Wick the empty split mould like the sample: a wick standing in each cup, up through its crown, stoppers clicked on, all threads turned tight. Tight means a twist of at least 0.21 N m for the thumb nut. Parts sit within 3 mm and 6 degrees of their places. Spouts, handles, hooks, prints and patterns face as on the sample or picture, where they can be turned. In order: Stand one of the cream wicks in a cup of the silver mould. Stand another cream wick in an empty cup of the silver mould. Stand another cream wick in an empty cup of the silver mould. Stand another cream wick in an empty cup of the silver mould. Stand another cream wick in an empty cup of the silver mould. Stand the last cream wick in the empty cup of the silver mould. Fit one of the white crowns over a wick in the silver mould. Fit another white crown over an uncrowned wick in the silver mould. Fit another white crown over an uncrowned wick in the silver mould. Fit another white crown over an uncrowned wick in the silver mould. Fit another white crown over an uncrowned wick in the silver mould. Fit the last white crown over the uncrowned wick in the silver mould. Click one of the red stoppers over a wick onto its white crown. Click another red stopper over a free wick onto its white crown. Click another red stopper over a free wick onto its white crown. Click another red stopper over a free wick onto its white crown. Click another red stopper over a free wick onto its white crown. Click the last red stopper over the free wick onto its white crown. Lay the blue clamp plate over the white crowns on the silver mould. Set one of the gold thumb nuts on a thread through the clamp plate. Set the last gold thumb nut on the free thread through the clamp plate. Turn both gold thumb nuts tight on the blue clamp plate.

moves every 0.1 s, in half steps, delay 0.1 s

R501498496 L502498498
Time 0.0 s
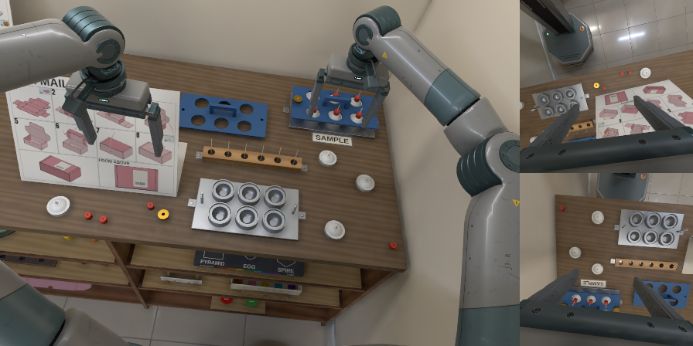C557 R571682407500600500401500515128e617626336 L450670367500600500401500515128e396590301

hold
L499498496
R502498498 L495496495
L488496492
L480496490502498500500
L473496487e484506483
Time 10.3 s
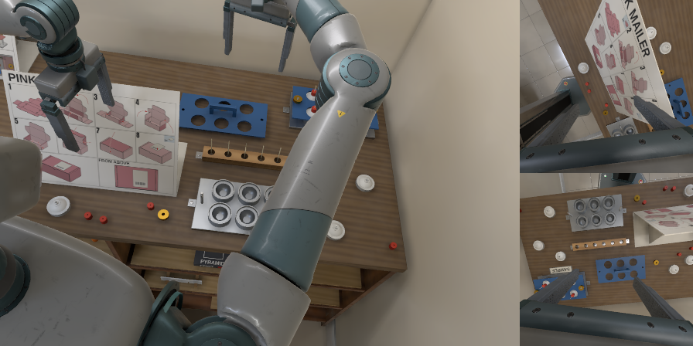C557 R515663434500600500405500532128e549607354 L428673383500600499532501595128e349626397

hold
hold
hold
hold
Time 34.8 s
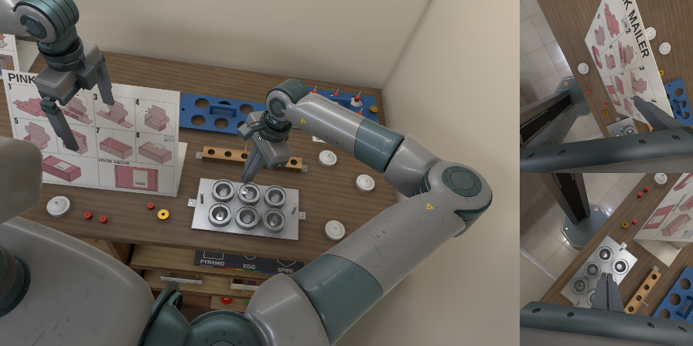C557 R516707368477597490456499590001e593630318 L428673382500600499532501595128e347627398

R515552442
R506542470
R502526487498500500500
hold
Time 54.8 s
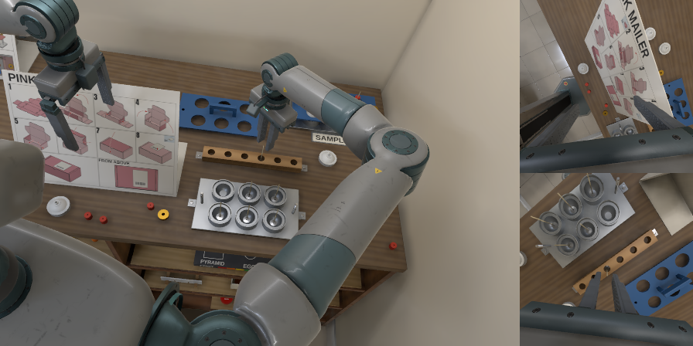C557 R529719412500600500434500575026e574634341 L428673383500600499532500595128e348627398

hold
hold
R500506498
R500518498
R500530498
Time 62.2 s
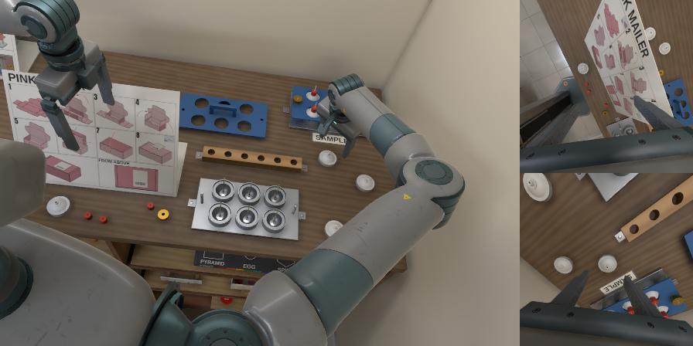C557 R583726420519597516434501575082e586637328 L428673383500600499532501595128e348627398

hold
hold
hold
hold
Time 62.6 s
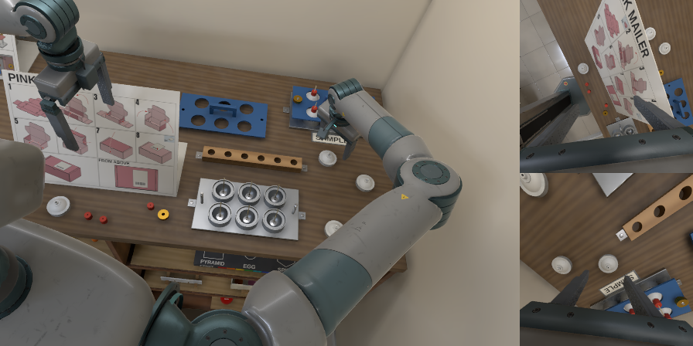C557 R584727420520597517434500575082e586637328 L428673383500600499532500595128e348627398

hold
hold
hold
R496496499
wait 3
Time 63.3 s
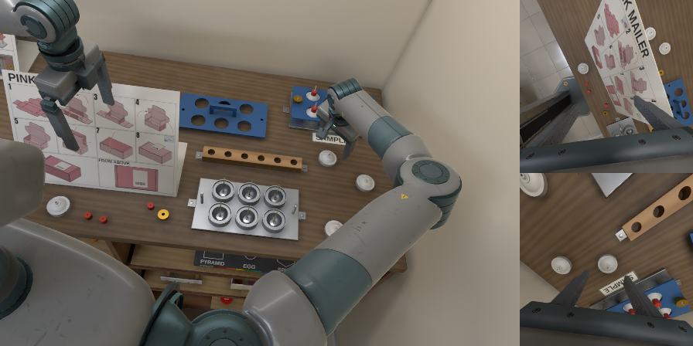C557 R583727420520597517434500575082e586637328 L428673383500600499532501595128e348627398

hold
R500508498
R498518498
R497538496
R495552497
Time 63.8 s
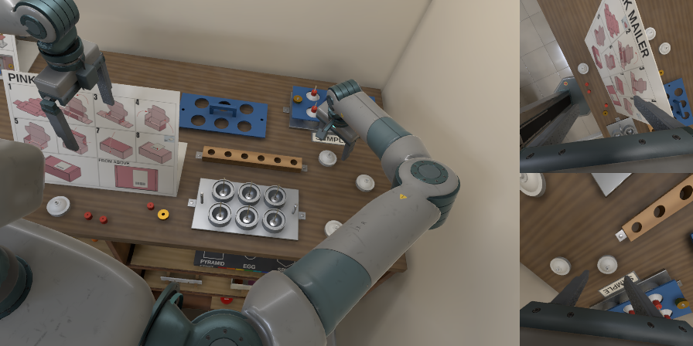C557 R583729420520597517434500575082e586637328 L428673383500600499532500595128e348627398

R497556496
R497550496
R500538498
R499530496
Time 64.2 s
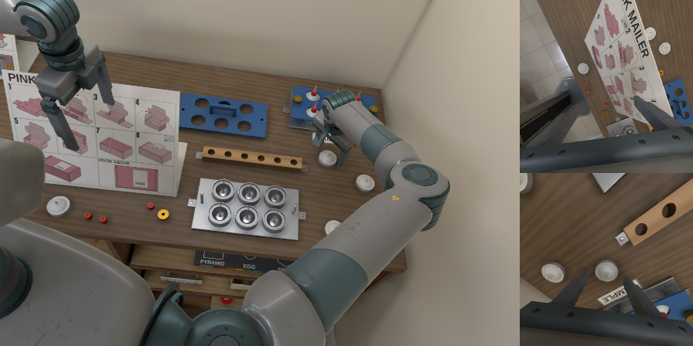C557 R583737420520597517434500575082e584642329 L428673383500600499532501595128e348627398

hold
hold
hold
hold
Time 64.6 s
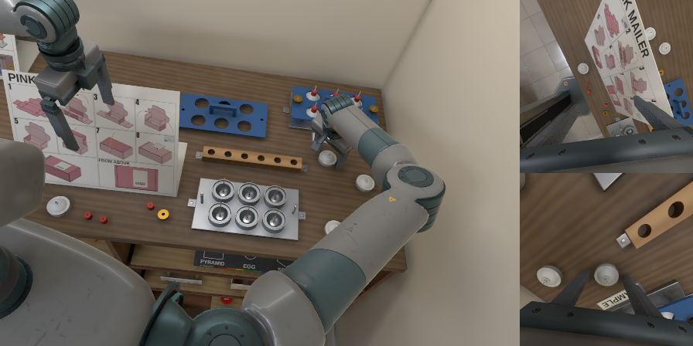C557 R583741420520597517434500575082e584644330 L428673383500600499532500595128e348627398

R498498498500500500460
R498498498500500500460
R500498498500500500460
R500498498500500500490
R500492498500500500490
R497480496500500500490
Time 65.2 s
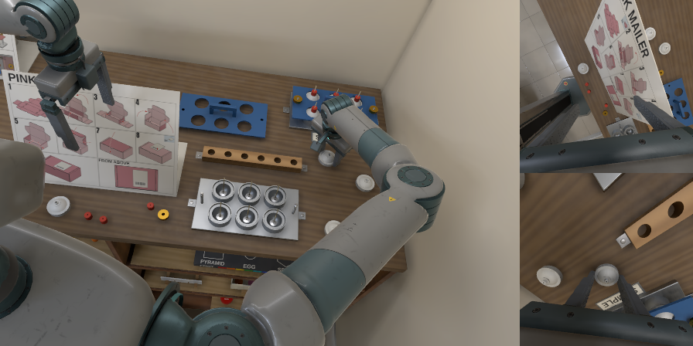C557 R583741420520597517434500575054e584644330 L428673383500600499532500595128e348627398

R490458490500502500500
R475432474500504500500
R455418456500508500500
R434416434500512500500
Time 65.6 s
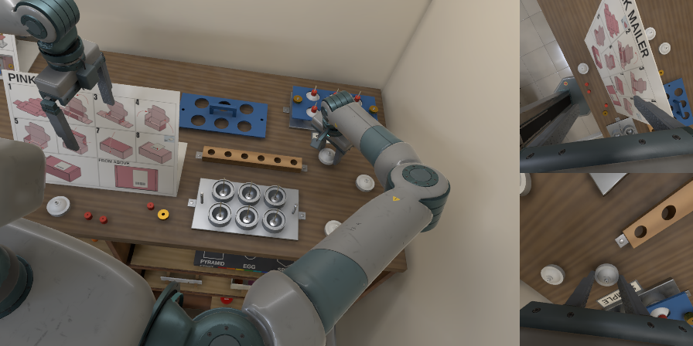C557 R581734418520597517435500576054e586639327 L428673383500600499532501595128e348627398

R417424421500514500500
R407432411498516500500e522454475
R402438405498516500500e515460481
R399440404498518500500e509462486
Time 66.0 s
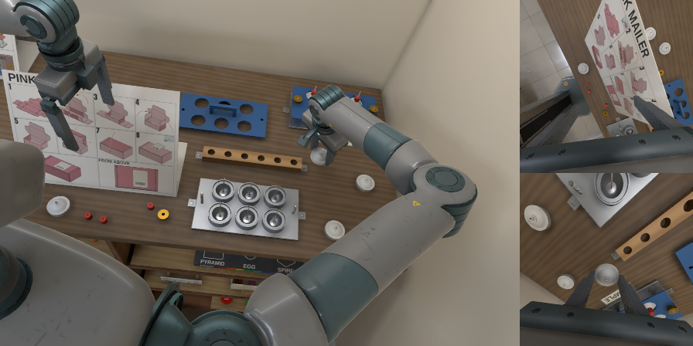C557 R570724408521596516440500580054e590633323 L428673382500600499532501595128e348627398

R399442404498518500500e506466491
R401446403498518502500e500468498
R402454405498518502500
R406468409498516500500
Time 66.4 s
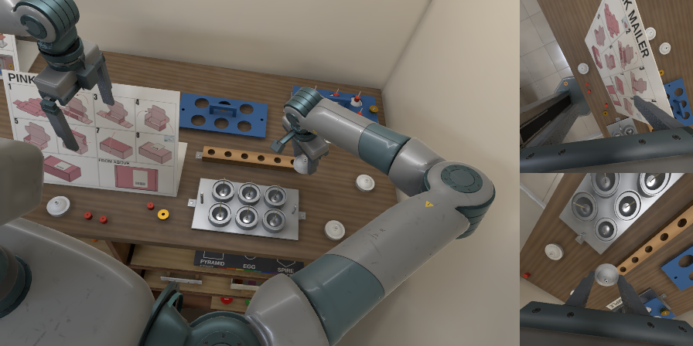C557 R555714394523596514448499585054e592627320 L428673383500600499532501595128e348627398

R419494422498514500500
R442526444498510500500
R465548466
R484554481
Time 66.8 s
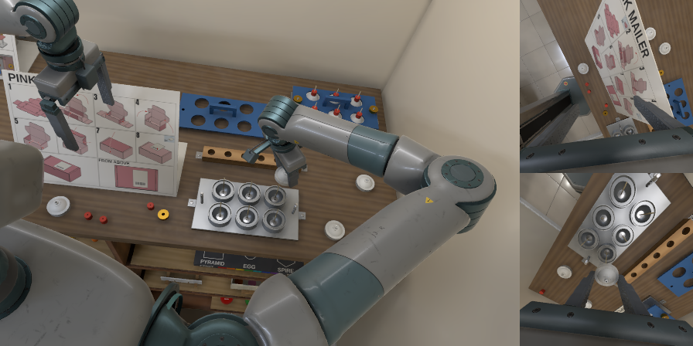C557 R542712382524596512455500589054e591626322 L428673383500600499532500595128e348627398

R492542491
hold
hold
hold
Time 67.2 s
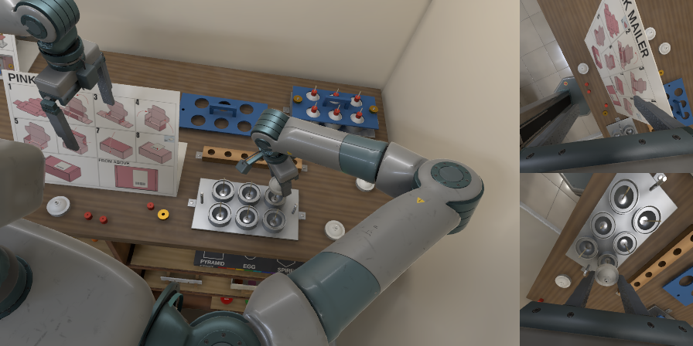C557 R540720379523597511456500590054e590631323 L428673383500600499532501595128e348627398

hold
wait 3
R500500498
R500504498
R500508498
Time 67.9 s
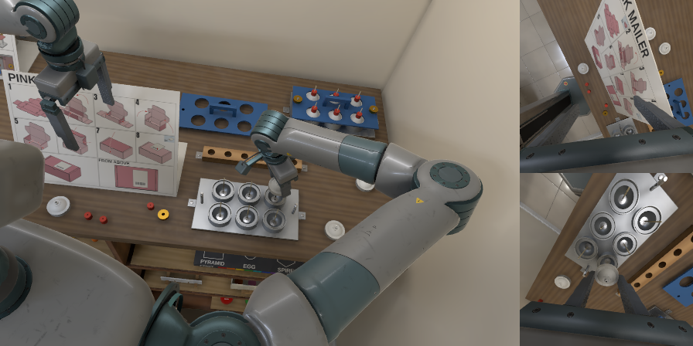C557 R540720379523597512456500590054e590631323 L428673383500600499532500595128e348627398

R500512498
R500512498
R500514498
R500510498
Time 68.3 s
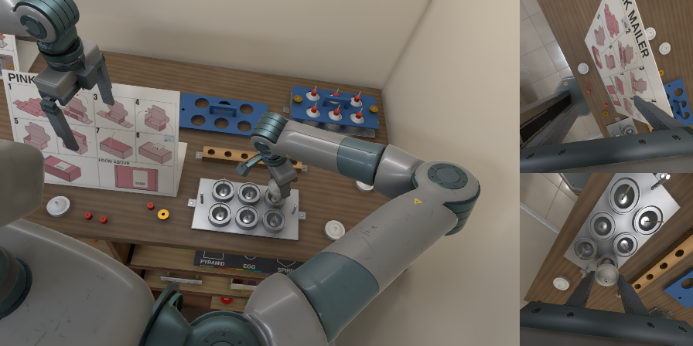C557 R540722379523597511456500590054e590632324 L428673383500600499532501595128e348627398

hold
R500502498
hold
hold
hold
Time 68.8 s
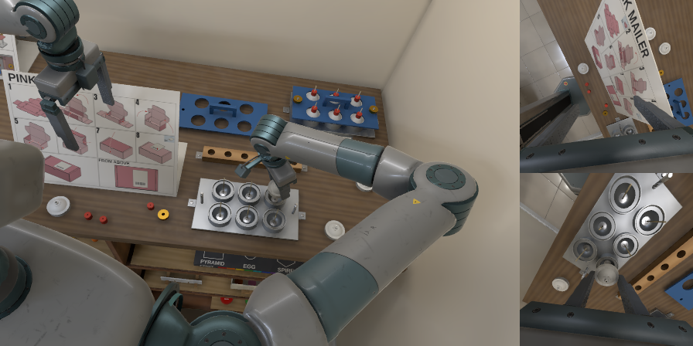C557 R540724380523597512456500590054e589633324 L428673383500600499532500595128e348627398

R499512496
R499526496
R499540496
R500546498
R500540500
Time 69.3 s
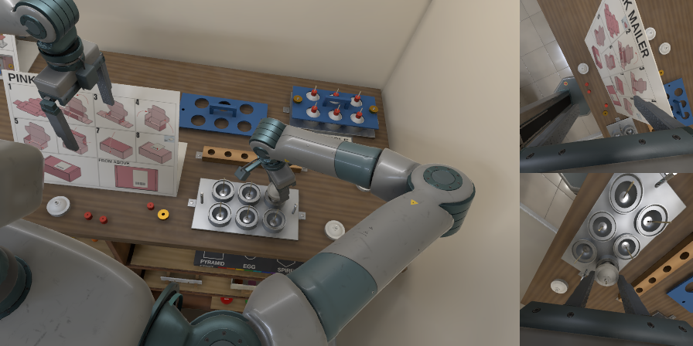C557 R540728379523597511456500590054e589636324 L428673383500600499532500595128e348627398

R500530500e493514507
R500516498
R500506498500500500513
hold
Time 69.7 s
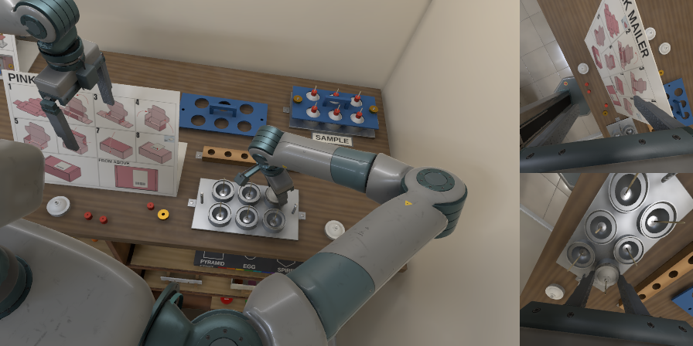C557 R540733379523597511456500590054e588638325 L428673383500600499532500595128e348627398

hold
hold
R500496498
R500486498
R500470498
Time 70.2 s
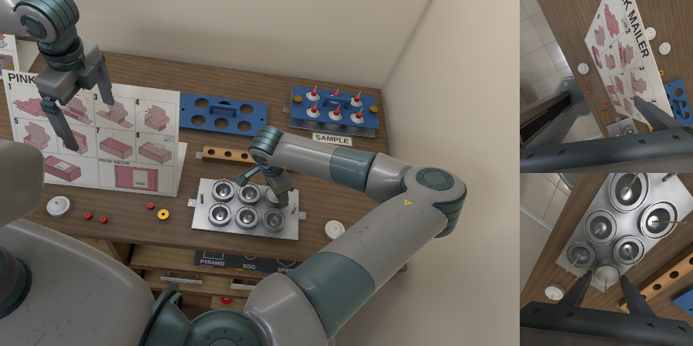C557 R540733379523597511456500590067e588638325 L428673383500600499532501595128e348627398

R500440498
R502414498
R506398499
R515398501500500500515
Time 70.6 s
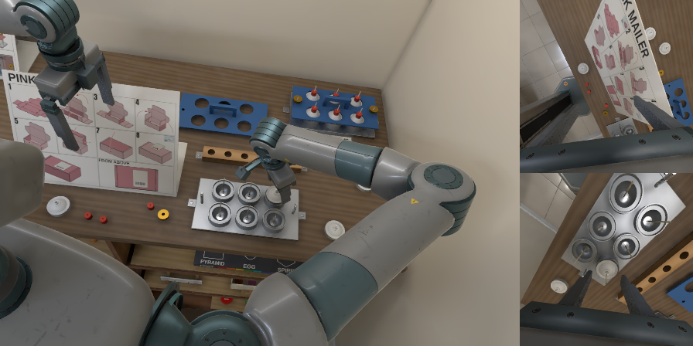C557 R540722380523597512456500590067e590632323 L428673383500600499532501595128e348627398

R542416508
R573440518
R605468526e529478451
R622490531
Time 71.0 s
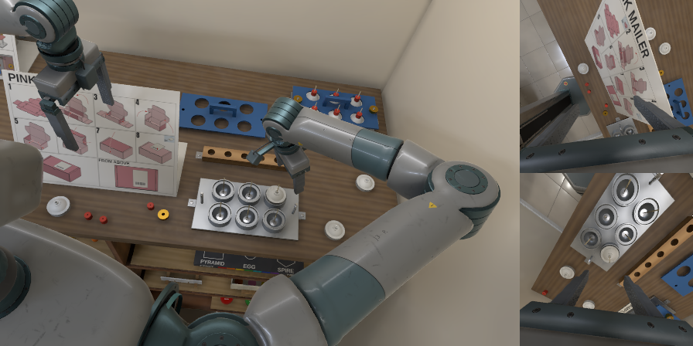C557 R547711381523597511456500590082e592626320 L428673383500600499532500595128e348627398

R633506533
R635512534
R636516536
R637516534
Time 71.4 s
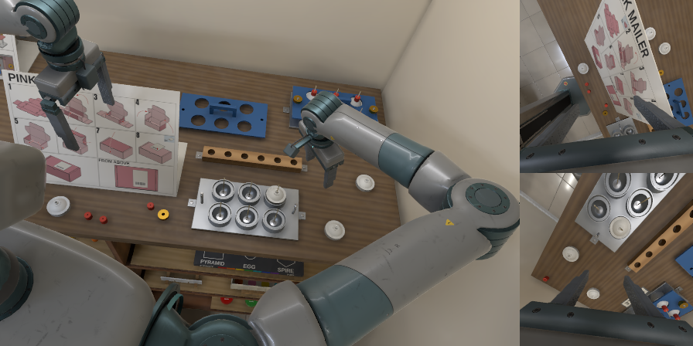C557 R570712388523597511456500590082e598626310 L428673383500600499532500595128e348627398

R637516534
R637518534
R635522534e500518502
R631528535e496516509
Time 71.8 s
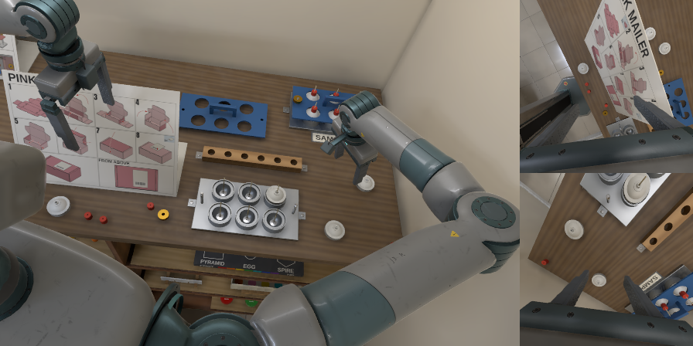C557 R589715393523597511456500590082e599628307 L428673383500600499532500595128e348627398

R618542529
R599554525
R567556517
R535548509
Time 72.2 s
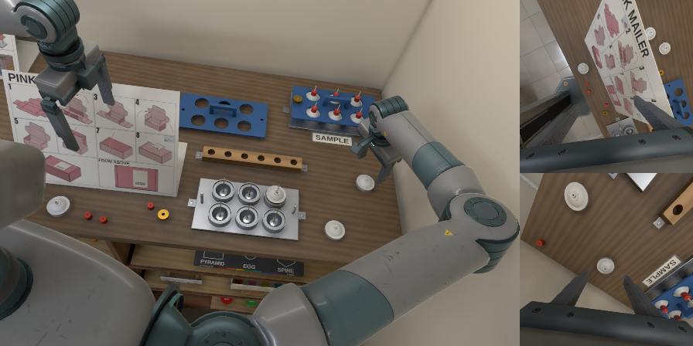C557 R609723398523597511456500590082e598633309 L428673383500600499532500595128e348627398

R513530504
hold
hold
R498500498
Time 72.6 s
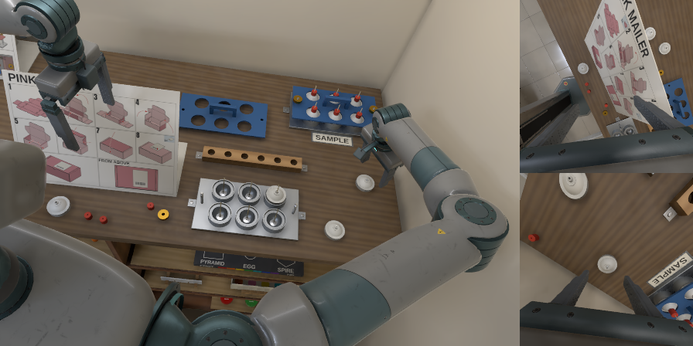C557 R611727399523597511456500590082e598635310 L428673383500600499532500595128e348627398

hold
hold
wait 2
R498506498
R497518496
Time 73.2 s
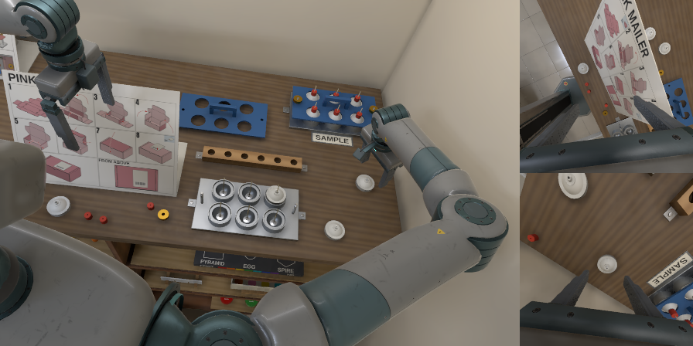C557 R610727399523597511456500590082e598635310 L428673383500600499532501595128e348627398

R497538496
R499552496
R499556496
R499548496
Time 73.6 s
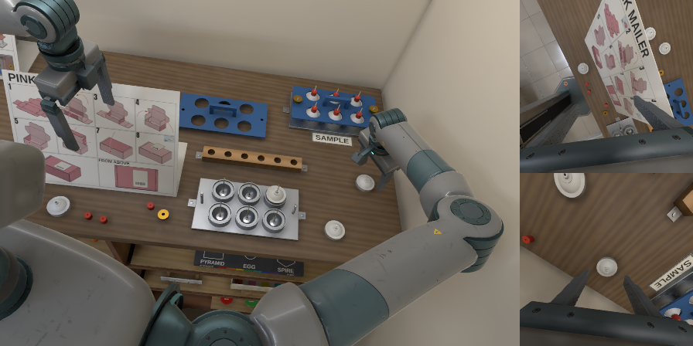C557 R610734399523597511456500590082e597639311 L428673383500600499532500595128e348627398

R497538496
R498528498
R498516498
R498508498
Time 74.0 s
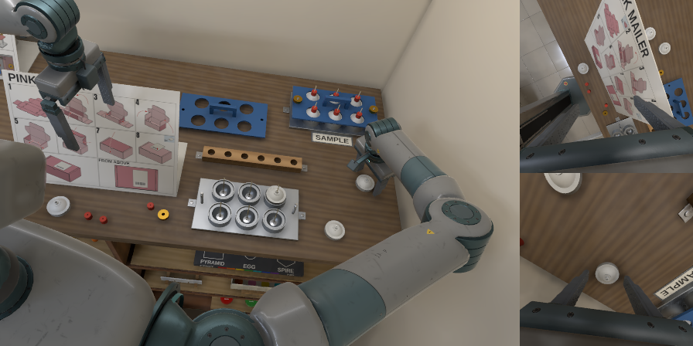C557 R610740399523597511456500590082e596642312 L428673383500600499532500595128e348627398

hold
hold
R500498498500500500460
R500498498500500500460
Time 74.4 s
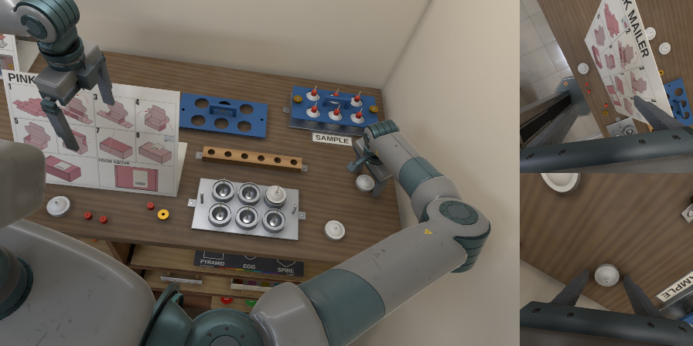C557 R610741399523597511456500590082e596642312 L428673383500600499532500595128e348627398

R500498498500500500460
R498496498500500500490
R498490498500500500490
R496476499500500500490
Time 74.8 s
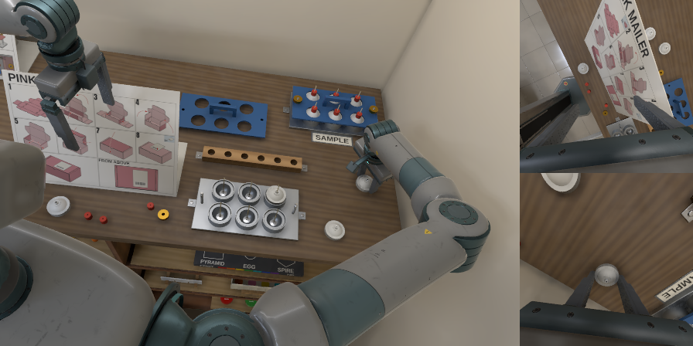C557 R610741399523597511456500590054e596642312 L428673383500600499532501595128e348627398

R481454496
R455432489
R423424483
R393426476
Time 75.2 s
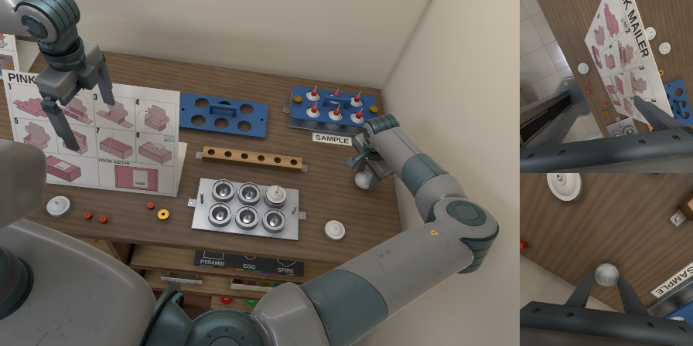C557 R605732398523597512456500590054e598638310 L428673383500600499532501595128e348627398

R374438472
R362448470e494468513
R355454470e490472522
R353458468e485474527
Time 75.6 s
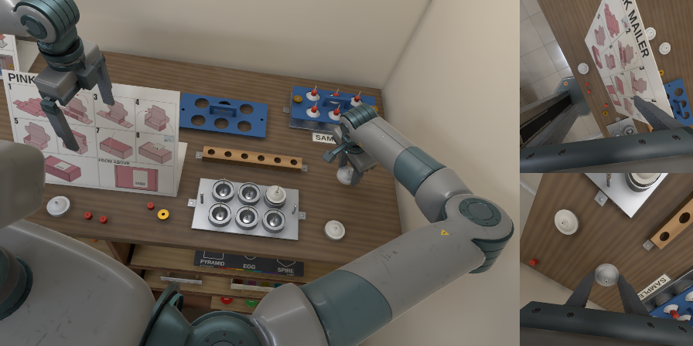C557 R588724394524596512456500590054e598634309 L428673382500600499532501595128e348627398

R351458469e479480539
R353458468e474480544 Le498500500
R351458470e466480556
R353460468e461480561
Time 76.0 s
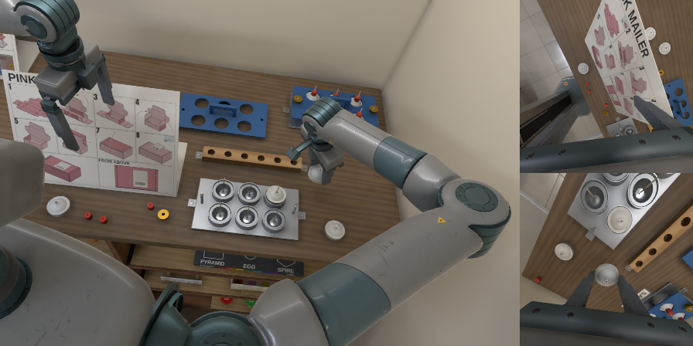C557 R565718390524596512456500590054e596629313 L428673383500600499532501595128e348627398

R353460468
R353458468
R355466470
R359478469
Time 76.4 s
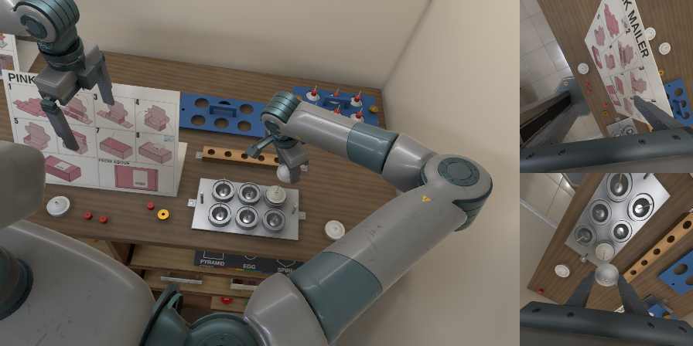C557 R542712385524597512456500590054e590626323 L428673383500600499532500595128e348627398

R378504473
R410534479
R444552487
R474556491
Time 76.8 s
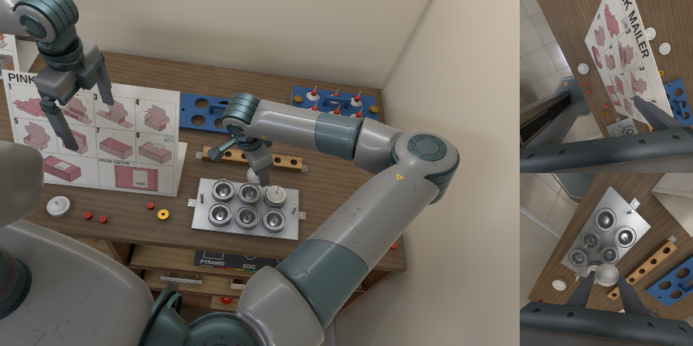C557 R522714381524597511456501590054e580628335 L428673383500600499532500595128e348627398

R491544494
R497526496
hold
hold
